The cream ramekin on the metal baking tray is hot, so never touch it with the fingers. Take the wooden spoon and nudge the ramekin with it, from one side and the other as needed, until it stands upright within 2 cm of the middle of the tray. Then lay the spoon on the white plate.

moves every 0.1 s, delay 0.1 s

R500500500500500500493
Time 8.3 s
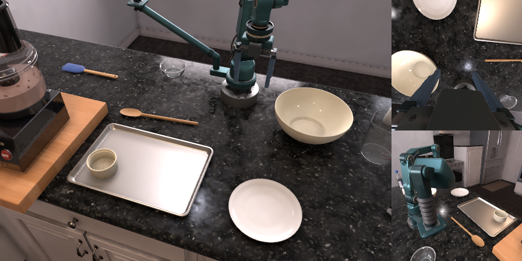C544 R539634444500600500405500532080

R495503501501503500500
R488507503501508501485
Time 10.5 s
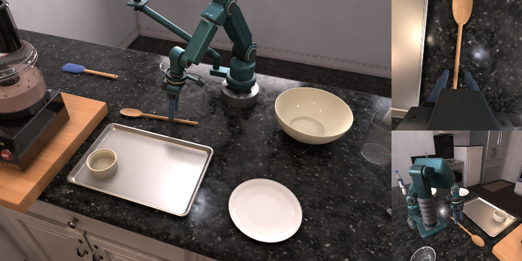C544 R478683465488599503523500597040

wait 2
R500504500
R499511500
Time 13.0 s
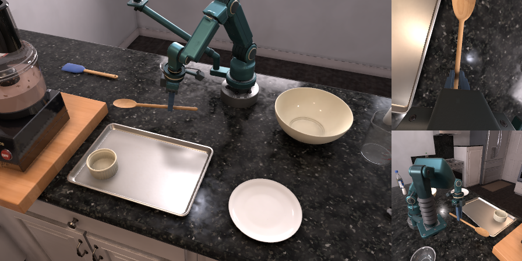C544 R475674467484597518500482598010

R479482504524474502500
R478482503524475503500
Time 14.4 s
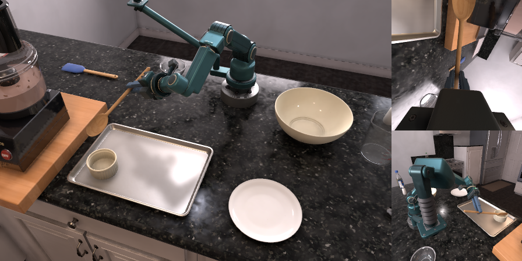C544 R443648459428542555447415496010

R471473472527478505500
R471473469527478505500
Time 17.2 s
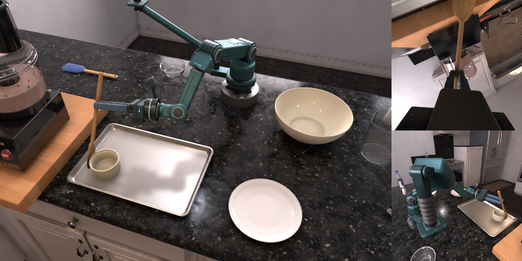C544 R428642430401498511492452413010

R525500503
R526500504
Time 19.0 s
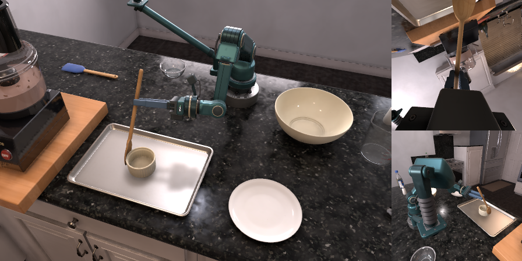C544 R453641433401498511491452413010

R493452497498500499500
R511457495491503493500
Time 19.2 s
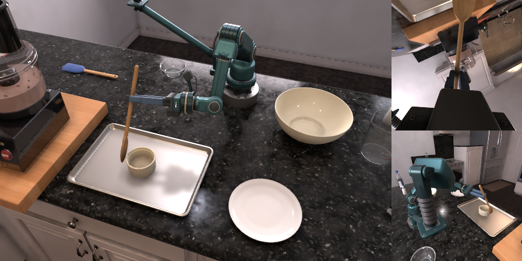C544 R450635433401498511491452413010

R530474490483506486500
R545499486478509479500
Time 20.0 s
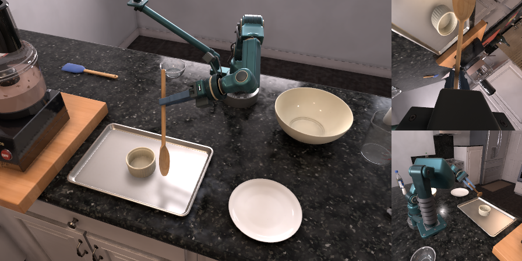C544 R480640422417553517447434447010

R565544475480511471500
R566542474481511471500
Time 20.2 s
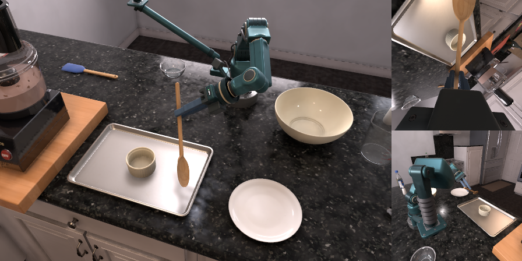C544 R492647418428568514433438459010

R566540473483511471500
R567538472484510471500
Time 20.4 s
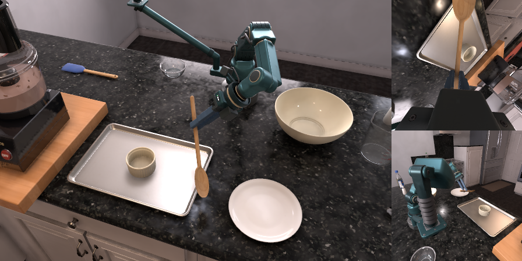C544 R503655414442581510421447470010

R567536471485510471500
R566534470486510472500
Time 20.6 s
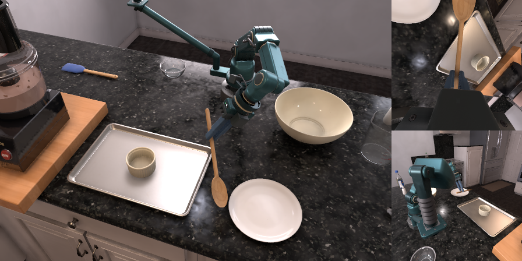C544 R515661409457590505411459479010

R563531471488510473500
R556526474490509475500
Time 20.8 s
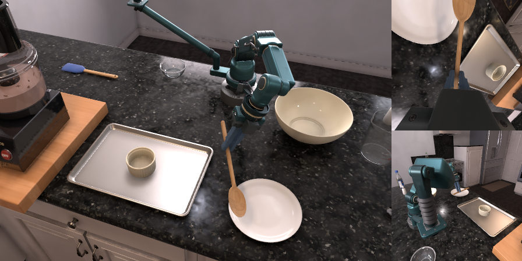C544 R527667404473596499405473487010

R548521478492507479500
R537515483493505484500
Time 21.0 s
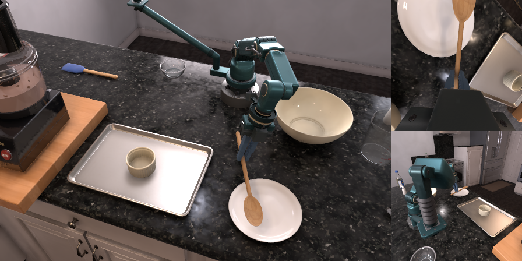C544 R536671400487599495401487493010

R526511487495504488500
R515506492
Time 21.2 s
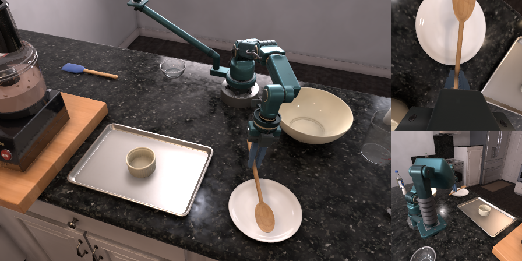C544 R543674397496600491400496496010

hold
hold
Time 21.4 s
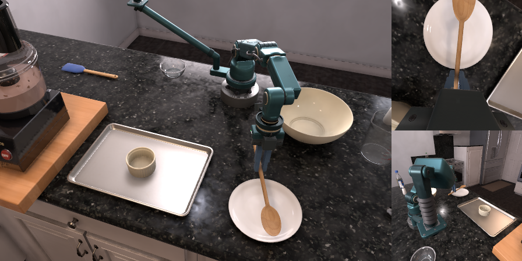C544 R545675395500599490400500498010

hold
R499508500
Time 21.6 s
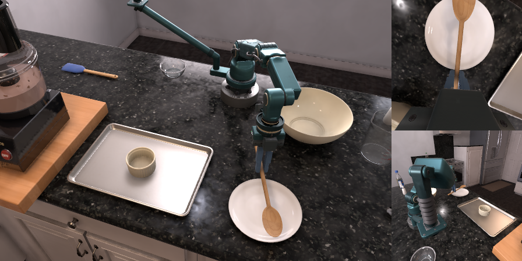C544 R546675395500599490400500498010

R499516500
R500522500
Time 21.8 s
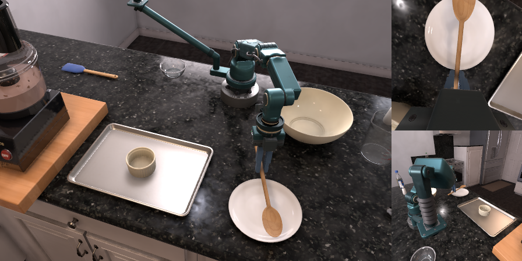C544 R546676395500599489400500498010

R500522500
R500518500
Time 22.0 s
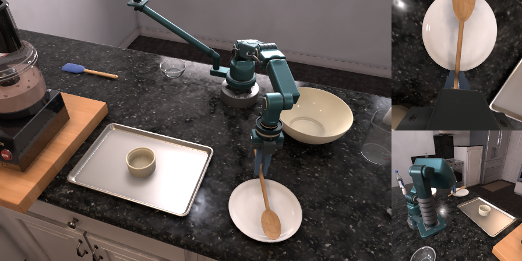C544 R546680395500599490400500498010

R500513500
R500508500
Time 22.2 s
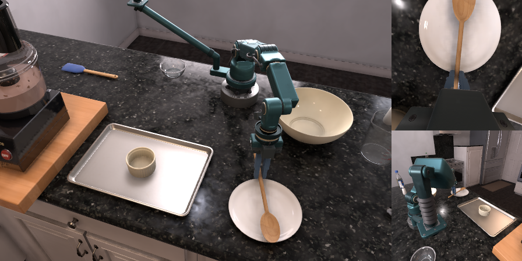C544 R546683395500599490400500498010

R500504500
hold
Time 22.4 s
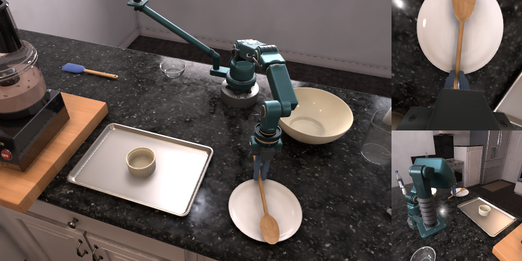C544 R546684395500599489400500498010

hold
hold
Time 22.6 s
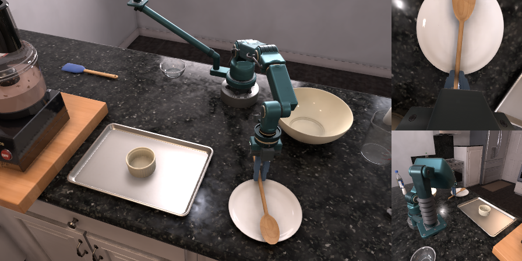C544 R546685395500599489400500498010

hold
hold
R500501501
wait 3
R500501501501500500521
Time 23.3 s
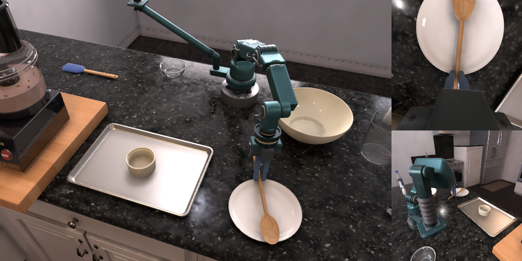C544 R546685395500599489400500498010

hold
hold
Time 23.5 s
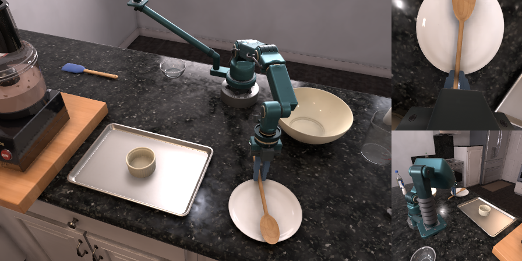C544 R546685395500599489400500498031

hold
R500498500500500500504
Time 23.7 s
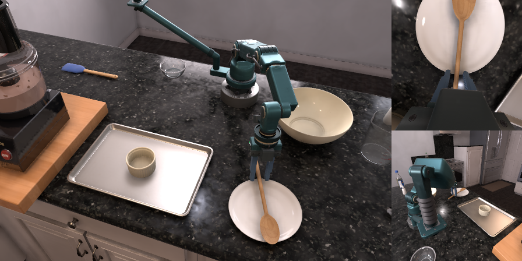C544 R546685395500599490400500498031

R500492501
R500483502500500500520
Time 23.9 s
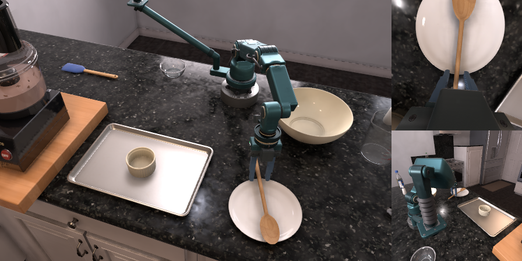C544 R546685395500599490400500498035

R500473505
R500464508500500500520
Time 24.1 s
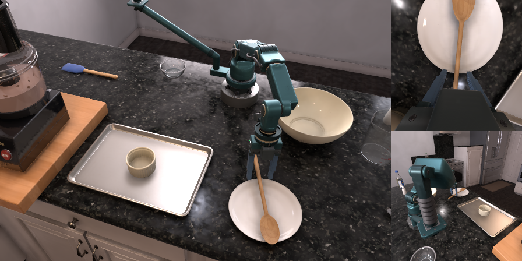C544 R545682396500599490400500498055

R499461514
R499462519500500500504
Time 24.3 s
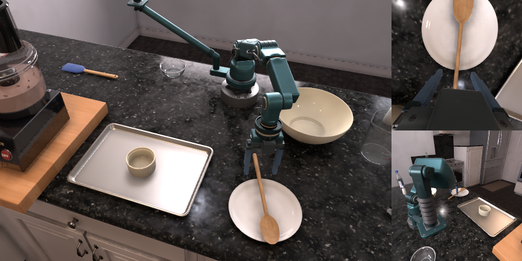C544 R545675397500599489400500498075

R499470519
R500479515
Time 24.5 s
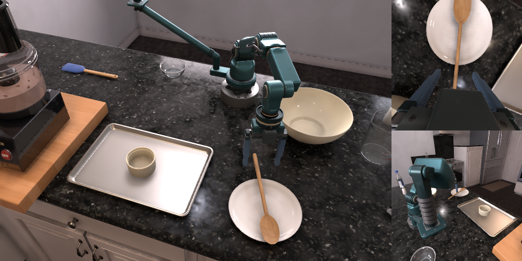C544 R545668401500599489400500498079

R500489509
hold
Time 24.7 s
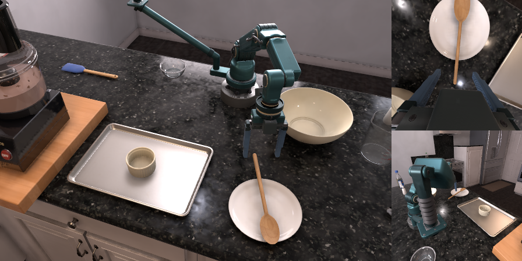C544 R545665403500599489400500498079

hold
hold
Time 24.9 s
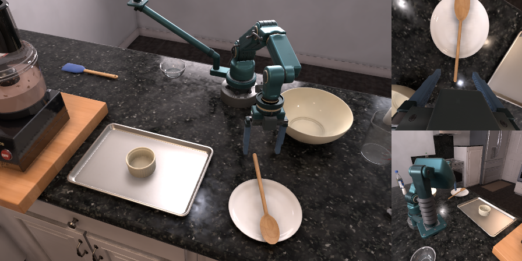C544 R545664404500599489400500498079

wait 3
R500500499
hold
hold
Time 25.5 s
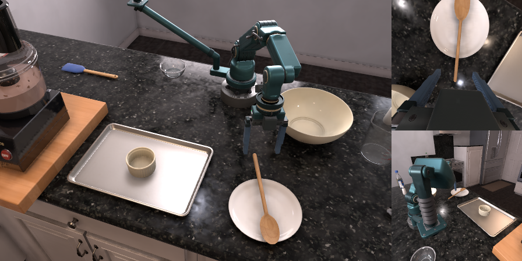C544 R545664404500599489400500498079

hold
hold
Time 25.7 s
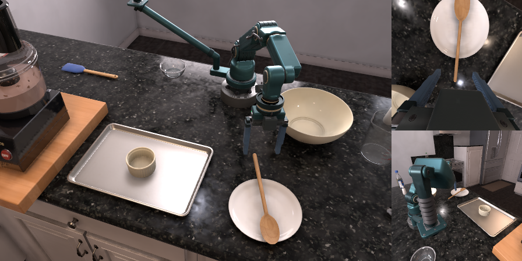C544 R545664403500599489400500498079

hold
hold
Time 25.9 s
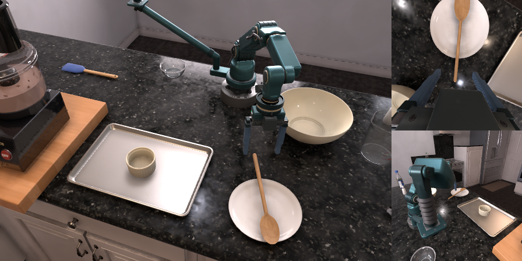C544 R545664403500599489400500498079

hold
hold
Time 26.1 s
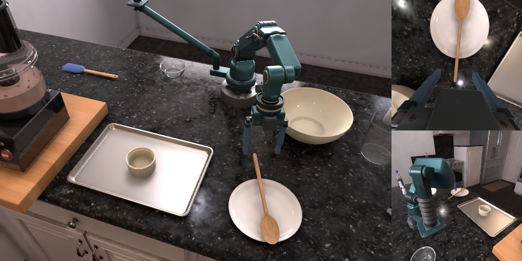C544 R545664403500599489400500498079

hold
hold
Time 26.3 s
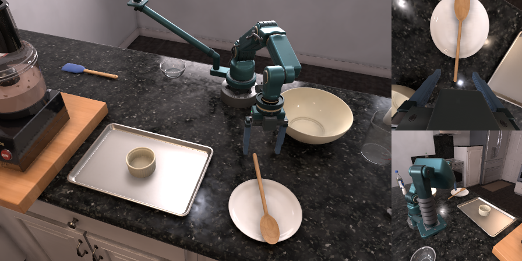C544 R545664403500599489400500498079

done
